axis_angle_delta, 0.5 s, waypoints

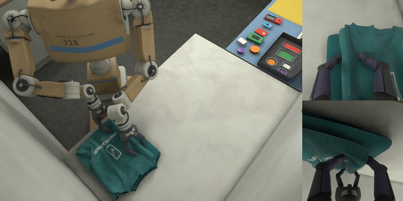R 423 57 56, 49 35 -80, -72 67 -15, 30, tips 0 -23 145, 0 23 146. L 565 180 56, 54 27 -80, 61 -78 14, 32, tips 0 24 146, 0 -24 146. Base. Camera 928 265 1163, -49 1 -87, 12 99 -6

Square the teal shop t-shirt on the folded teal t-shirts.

right position: 0.5 -0.5 -0.1; rotation: -0.68 -0.73 0.01 2.5; gripper: 1.5; thumb: 0.0 0.8 0.1; index: 0.0 -0.8 0.1
left position: 0.5 -0.5 -0.1; rotation: -0.84 -0.54 0.00 2.4; gripper: 0.6; thumb: 0.0 -0.9 0.0; index: 0.0 0.6 0.0
